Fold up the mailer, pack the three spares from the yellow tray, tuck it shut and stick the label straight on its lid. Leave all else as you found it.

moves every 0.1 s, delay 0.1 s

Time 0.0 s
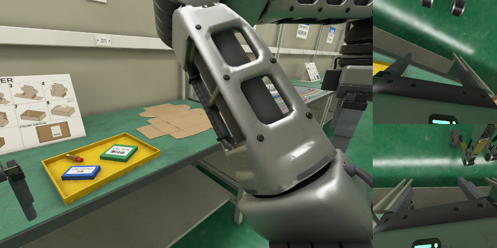C522 R573538323500600500438500422110e501487311 L431559285500600500438500422110e403516219 E449522

hold
R500498500 L500498500
R500493500e500493500 L500493500e500493500
R500486500e500485500 L500486500e500485500
R500480500e500480500 L500480500e500480500
R500476500e500479499 L500476500e501478500
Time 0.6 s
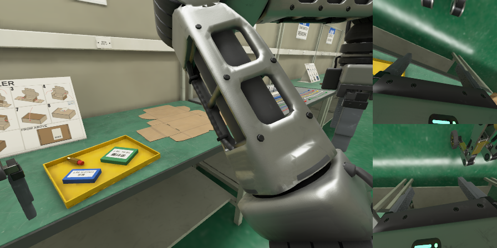C522 R572537323500600500438500422110e501487311 L431559285500600500438500422110e403516219 E449522

R500476500e500479499 L500476500e501479500
R500477500e500480500 L500477500e500479500
R500479500e500480500 L500479500e500480500
R500482500e500480500 L500482500e500481500
R500482500e500480500 L500482500e500481500
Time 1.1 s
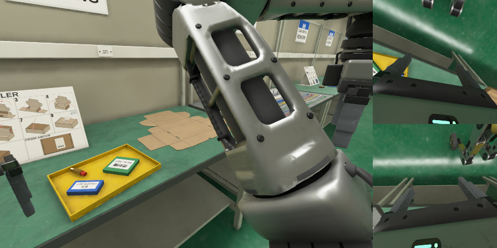C522 R573536323500600500438500422110e501486311 L431557285500600500438500422110e404515219 E449522

R500480500e500480500 L500480500e500480500
R500480500e500480500 L500480500e500480500
R500481500e500480501 L500480500e500480500
R500480500e500480500 L500480500e500479500
R500480500e500480500 L500481500e500480500
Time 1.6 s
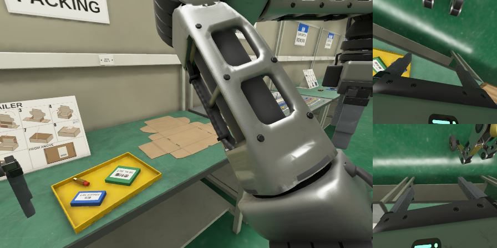C522 R572536323500600500438500422110e501488311 L431557285500600500438500422110e404516219 E449522

R500483500e500481501 L500483500e499482500
R500489500e499483502 L500489500e499485500
L500495500
R500499500
L500500500
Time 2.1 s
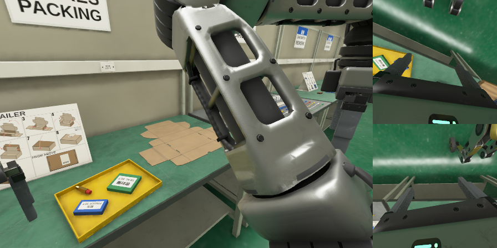C522 R573538323500600500438500422110e501487311 L431559285500600500438500422110e403516219 E449522

hold
hold
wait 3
R501500500500501499500
R502500499499502498500
R502500499499503498500
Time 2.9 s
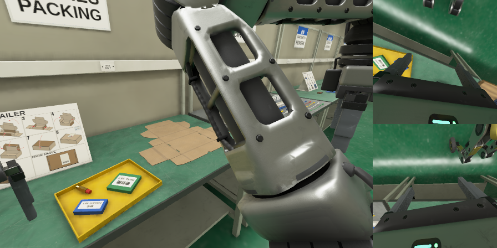C522 R573538322502600499437501423110e501488312 L431559285500600500438500422110e403516219 E449522

R502500499499503498500
R502500498499504497500
R503500497498505496500
R503500498498505495500
R504500498498505495500
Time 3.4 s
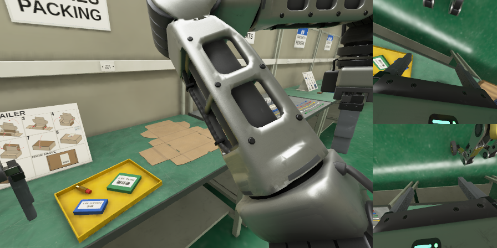C522 R574538321507600497431502427110e500490313 L431559285500600500438500422110e403516219 E449522

R504500497498506495500
R504499496498507494500
R505499496498507493500
R505498496498508492500e494515510
R506498496498508492500e494517511
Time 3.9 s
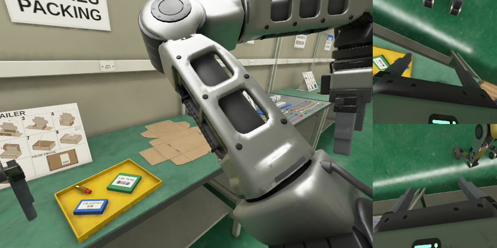C522 R577537319519598491422510438110e496497318 L431559285500600500438500422110e403516219 E449522

R506498496498509491500
R506497495499509491500
R505496494499509490500
R505495494498510489500
R506494495499511488500
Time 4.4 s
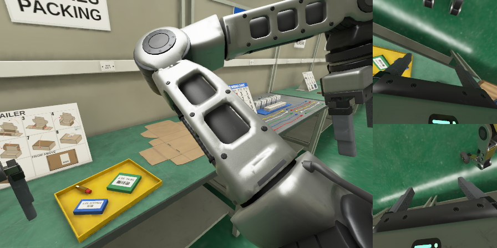C522 R580535317535592483416523452110e492506323 L431559285500600500438500422110e403516219 E449522

R506493494499511487500e495524511
R505492493499510486500e495527511
R505491494500510486500e496525509
R504490494501511485500e497526508
R504488493501511484500e498529509
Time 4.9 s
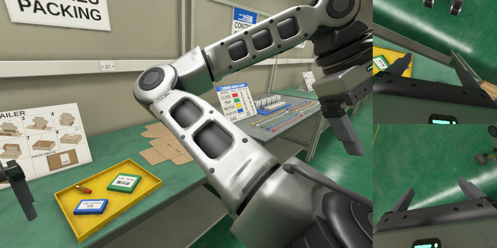C522 R583531314552582475416544468110e490517327 L431559285500600500438500422110e403516219 E449522

R503487494501510483500
R502485494501510482500
R501484494502510481500
R499483495503509480500
R498482495503508479500
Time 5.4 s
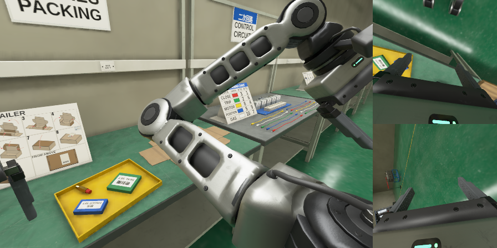C522 R584522310573558465434574486110e489537331 L431559285500600500438500422110e403516219 E449522

R496481496504508478500
R494481497504507477500
R492479498505506477500
R489478498507505476500e513537501
R484475497511505473500e517538501
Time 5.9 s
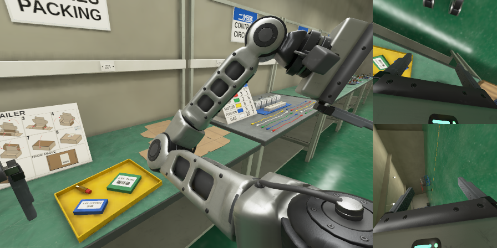C522 R580511308587526459472596502110e493557332 L431559285500600500438500422110e403516219 E449522

R477473495517503472500e518531501
R474476493523500477500e517518504
R474480493526497482500e515505506
R475484493526495485500e514499507
R474487494526494486500e513498507
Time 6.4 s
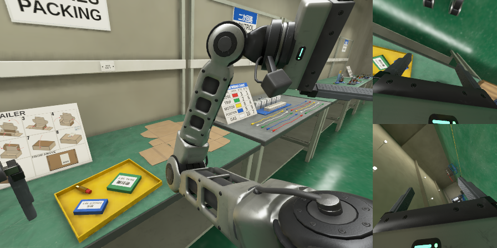C522 R566499305594505466511589544110e501566334 L431559285500600500438500422110e403516219 E449522

R473488495525493486500e515497508
R472489497525492486500e514497508
R471491498524491486500e514497507
R470493499523490485500e514499506
R469496500521489485500e515499506
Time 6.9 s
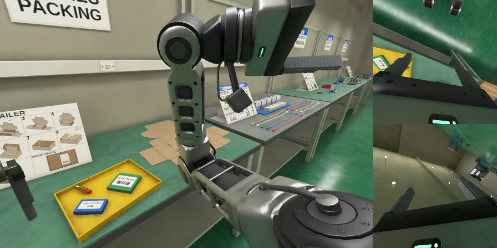C522 R550493303598491482520554582110e509565338 L431559285500600500438500422110e403516219 E449522

R468498502520488485500e515498506
R467499504519488484500e517497506
R467502505518487484500e518498506
R467504507515485483500e517498505
R466506510512485482500e518499504
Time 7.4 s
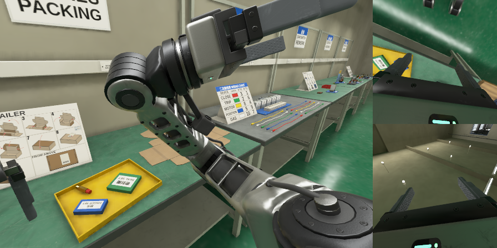C522 R531494305593464499507517598110e518564341 L431559285500600500438500422110e403516219 E449522

R463506514508484479500e519499504
R459507519504484474500e523501503
R454510523499485471500e525501503
R452517526495486469500e526500502
R452524524492490467500e528500501
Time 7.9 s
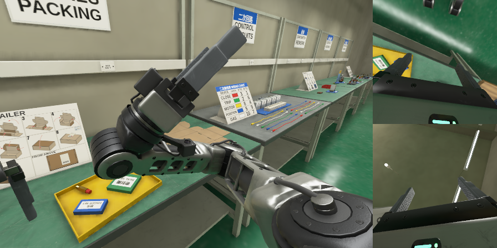C522 R507500316561424521484515598110e531564343 L431559285500600500438500422110e403516219 E449522

R456524507494505463500e530499500
R468514478504525466500e528496500
R481504456516538476500
R488501447522543486500
R489506444525545494500
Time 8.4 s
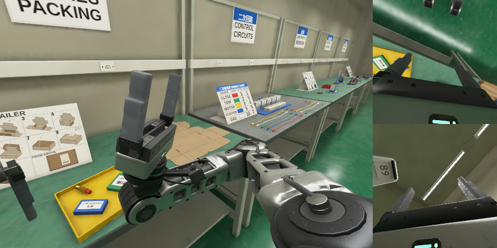C522 R491507304519402494538501592110e544562343 L431559285500600500438500422110e403516219 E449522

R487513444528546499500
R485521447529547503500
R483528451531547508500
R480535456533546513500
R477541463535544517500
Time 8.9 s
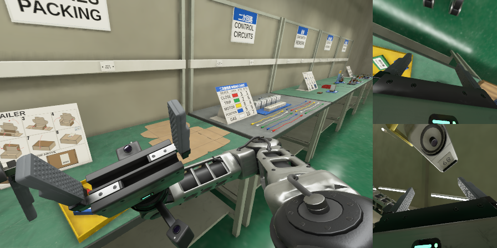C522 R483520276494423437595476521110e551560342 L431559285500600500438500422110e403516219 E449522

R475546471537542521500
R474549480539541524500e512490499
R473551489540539527500
R473550498543535529500
R473549507545532529500
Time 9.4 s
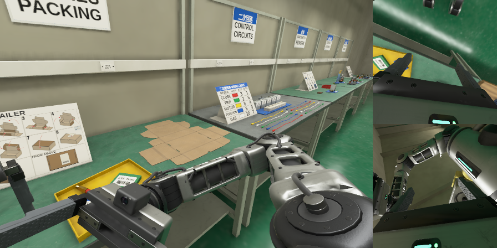C522 R470544267463464414584526453110e556557341 L431559285500600500438500422110e403516219 E449522

R473547516546529530500
R474543524548526530500e510492497
R476538531550524530500e511490497
R479532537552521529500e512489497
R482526542553519528500
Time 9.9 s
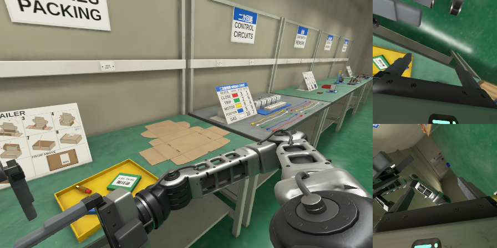C522 R455570281425510434519598493110e564553339 L431559285500600500438500422110e403516219 E449522

R484517545554517527500
R488510547555515525500
R491503548556514523500
R495495547556513521500
R498488545556513520500
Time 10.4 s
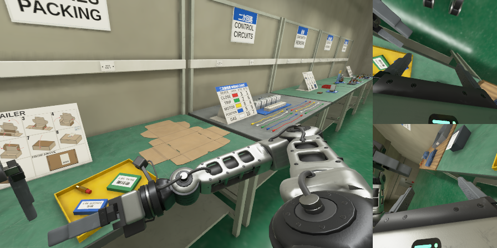C522 R448573307404517476488553584110e569549337 L431559285500600500438500422110e403516219 E449522

R502482542556514518500
R505474539556515517500
R507464538554517518500
R507454537540520519500
R504450537510521521500
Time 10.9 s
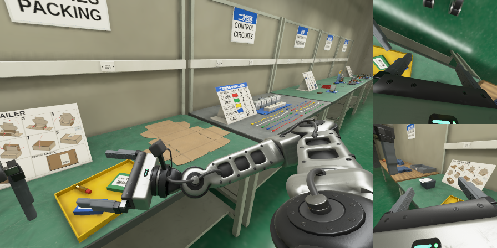C522 R451556329402487513517459590110e573545335 L431559285500600500438500422110e403516219 E449522

R499457536476516523500
R494472532455509523500
R491485527450504521500e476507512
R490494522450502519500e475504511
R490499518452502518500e476502510
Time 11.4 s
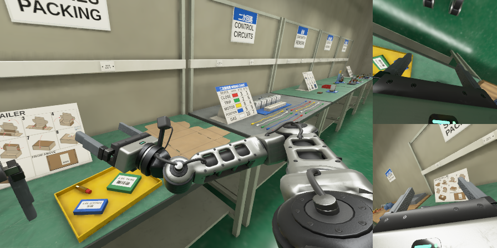C522 R448542345416474547536538585110e563549340 L431559285500600500438500422110e403516219 E449522

R491503514455503517500e476501509
R491506510457503516500e476498508
R491510506459504514500e478496508
R492512503461505512500e476495506
R493513499463506511500e479494506
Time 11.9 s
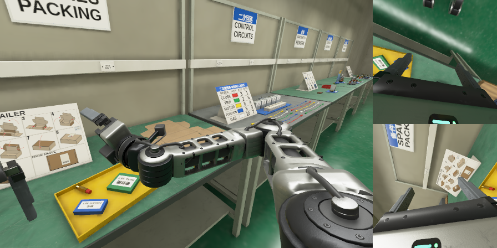C522 R443546350424498565519595525110e550548344 L431559285500600500438500422110e403516219 E449522

R494515496465507509500e479492505
R496518494468508507500e480491504
R499519494470509505500e484492503
R502520494471509503500e486491501
R503521493473509501500e491491502
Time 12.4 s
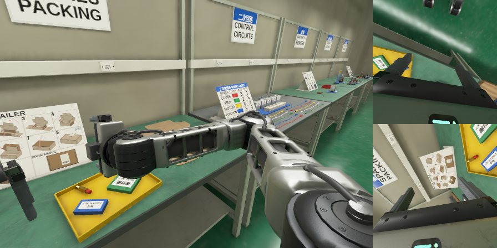C522 R441556347433531568506593463110e541544346 L431559285500600500438500422110e403516219 E449522

R505522493475509500500e492492501
R507521493477510499500e494491500 Le500501500
R508520492478510498500e495492500
R509519491479511498500e495493500
R510517490479511498500e495492499
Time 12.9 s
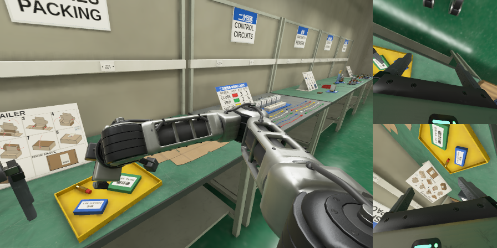C522 R445567343447561559496568426110e537539346 L431559285500600500438500422110e403516219 E449522

R511515488480511497500e498492500
R511513487482511497500e497494500
R511511487483511497500e496493499
R511509487484511496500e495493499
R511508486485511496500e495494499
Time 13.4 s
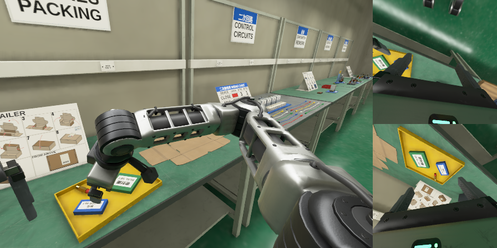C522 R451573337461580545482542411110e536536346 L431559285500600500438500422110e403516219 E449522

R511506486486511496500e498494500
R511505486487510496500e497494499
R511504486488510496500e498493499
R510502487489510496500e497494499
R510501487489509495500e497494499
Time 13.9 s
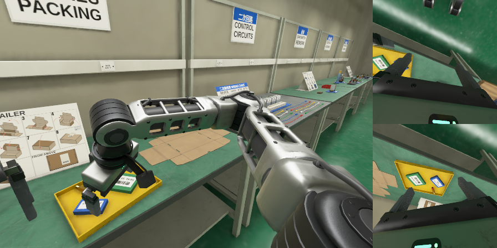C522 R458576328476593529464519409110e534532346 L431559285500600500438500422110e403516219 E449522

R510501487490509495500e497494499
R509500488491509496500
R508499488491508496500
R508498489492507496500
R508498489493506496500e500494499
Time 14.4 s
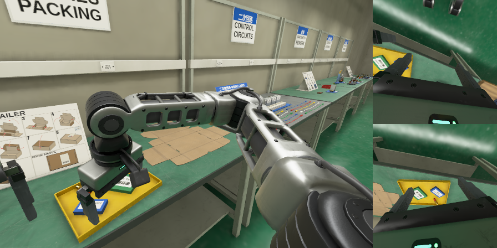C522 R463576322488598515451507413110e533530345 L431559285500600500438500422110e403516219 E449522

R507498490494506496500
R506498491495506496500
R505498492495505497500
R505498492495504497500
R505498493496504497500e500495499
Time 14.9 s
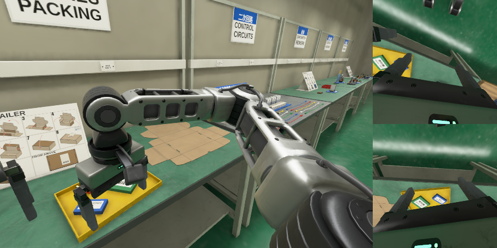C522 R466575317496600505443502418110e533528345 L431559285500600500438500422110e403516219 E449522

R504498495497504497500
R503498496497503498500
R503498496497502499500
R503499497498502499500
R502499498
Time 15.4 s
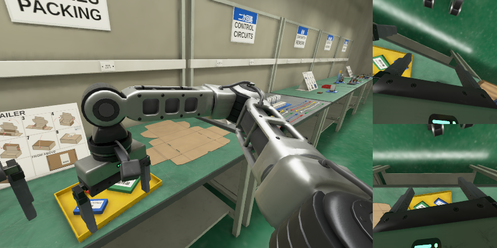C522 R468574314499600501438500421110e533527345 L431559285500600500438500422110e403516219 E449522

R501499499500501499500
R500500499
hold
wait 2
B500500499
B500500494
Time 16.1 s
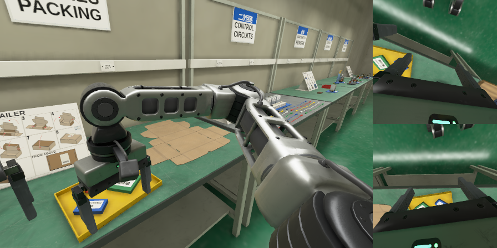C522 R468574314500600500437500422110e533527345 L431559285500600500438500422110e403516219 E449522

B500500487
B500500479
B500500472
B500500465
B500500458
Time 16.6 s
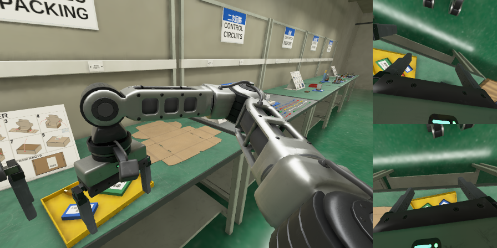C522 R468574314500600500437500422110e535527344 L431559285500600500438500422110e403516221 E449522

R501500501 L501500501 B500500451
B500500445
B500500440
B500500436
B500500431
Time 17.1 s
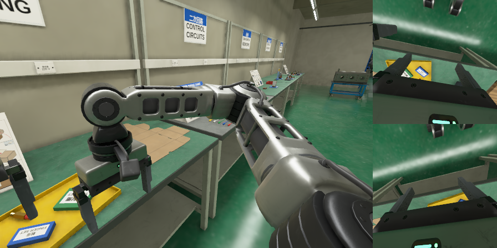C522 R468574314500600500437500422110e533527345 L431559285500600500438500422110e403516220 E449522

B500500427
B500500424
B500500421
B500500419
R501500500 B500500419
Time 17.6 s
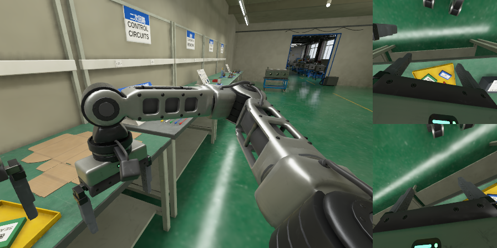C522 R468574314500600500437500422110e533527345 L431559285500600500438500422110e404516220 E449522

B500500419
L500500500 B500500419
B500500420
B500500422
B500500424
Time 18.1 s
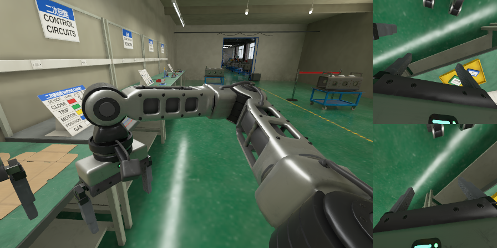C522 R468574314500600500437500422110e537527344 L431559285500600500438500422110e404516223 E449522

B500500428
B500500432
B500500436
B500500441
B500500447
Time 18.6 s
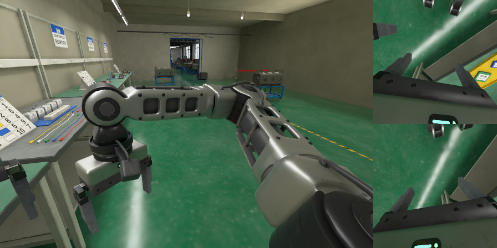C522 R468574314500600500437500422110e533527345 L431559285500600500438500422110e404516220 E449522

R499500499 B500500453
B500500460
B500500467
L499500499 B500500474
B500500481
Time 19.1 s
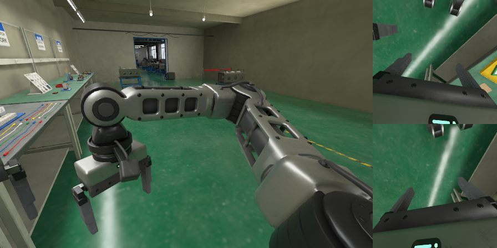C522 R468574314500600500437500422110e534527345 L431559285500600500438500422110e403516220 E449522

B500500488
R499500500
B504500500
B511500500
B518500499
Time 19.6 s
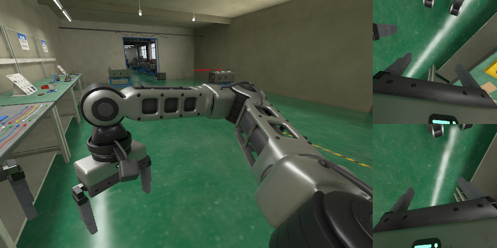C522 R468574314500600500437500422110e532527346 L431559285500600500438500422110e402516220 E449522

B525500499
B531500498
B537500498
B543500498
B549500498
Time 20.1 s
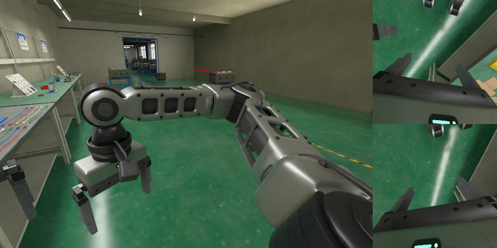C522 R468574314500600500437500422110e532527345 L431559285500600500438500422110e403516220 E449522

B554500497
B558500497
B561500497
B565499497
B567499496
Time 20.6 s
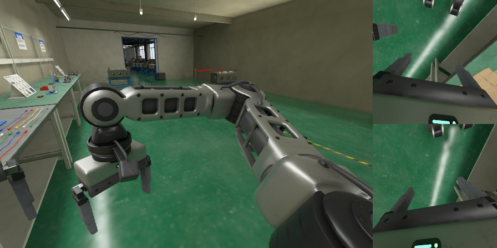C522 R468574314500600500437500422110e530527347 L431559285500600500438500422110e400516222 E449522

B569500496
B570500497
B571500497
B571500497
B570500496
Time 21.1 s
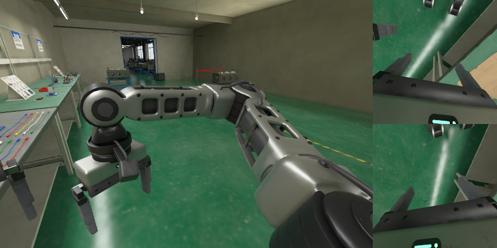C522 R468574314500600500437500422110e533527345 L431559285500600500438500422110e403516220 E449522

B568500496
B565500497
B562500497
B559499497
B555499497
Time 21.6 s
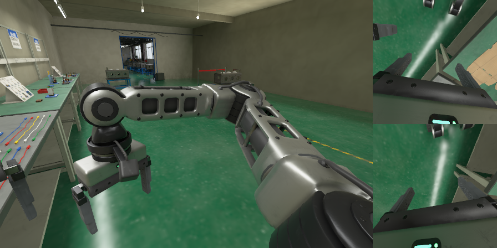C522 R468574314500600500437500422110e530527347 L431559285500600500438500422110e401516222 E449522

B550500498
B545500498
B539500498
B533500498
B527500499
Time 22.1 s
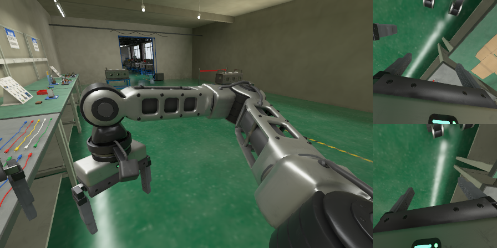C523 R468574314500600500437500422110e532527346 L431559285500600500438500422110e402516220 E449522

B520500499
B513500499
B506500500
B502500503
B501500509
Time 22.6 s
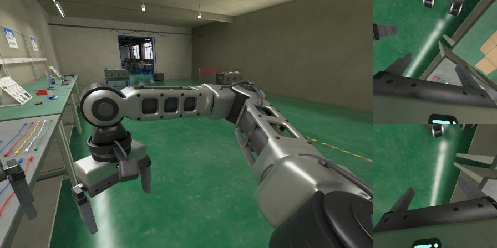C523 R468574314500600500437500422110e532527345 L431559285500600500438500422110e403516219 E449522

B503500517
B504500526
R499500500 L499500499 B505500534
B506500541
B507501548
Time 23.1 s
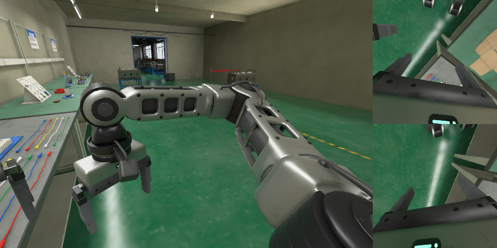C522 R468574314500600500437500422110e530527345 L431559285500600500438500422110e403516218 E449522

R499500500 B508501554
B509500560
B510500566
R500500500 B510501570
R499500499500499500500 L499500499 B510501574
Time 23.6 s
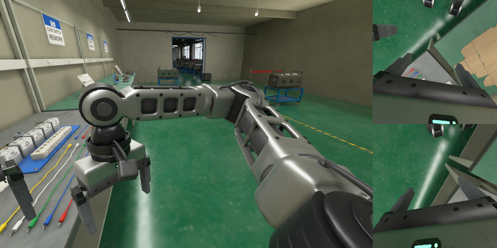C522 R468574314500600500437500422110e532527345 L431559285500600500438500422110e403516219 E449522

L499500499 B511501577
B512501579
B512501580
B511501581
B511501581
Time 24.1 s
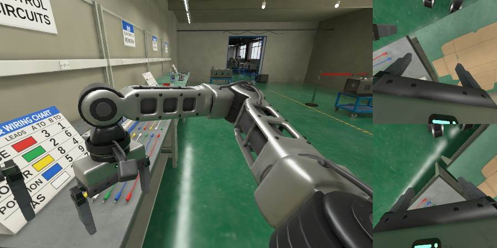C523 R468574313500600500438500421110e528527346 L431559285500600500438500422110e403516216 E449522

B511501579
B511500577
B511500574
B510501571
B509501566
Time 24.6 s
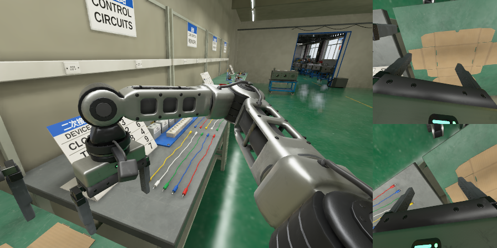C522 R468574313500600500438500421110e528527346 L431559285500600500438500422110e403516216 E449522

B509500561
B508500555
R501500501 B507501549
B506501542
L501500500 B505500535
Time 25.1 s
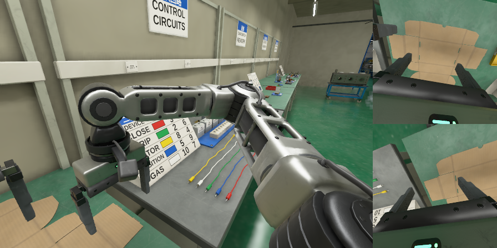C522 R468574314500600500438500421110e530527345 L431559285500600500438500422110e403516218 E449522

B504500527
L501500501 B503500519
R501500500 B501500511
R501500500500501500500
hold
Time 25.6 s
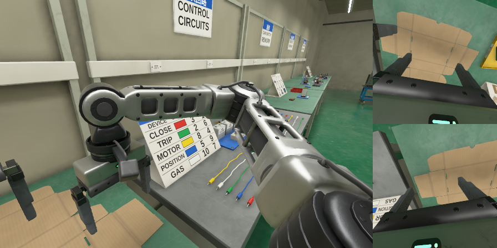C522 R468574314500600500438500421110e533527345 L431559285500600500438500422110e403516219 E449522

hold
hold
hold
hold
E512504
E537512
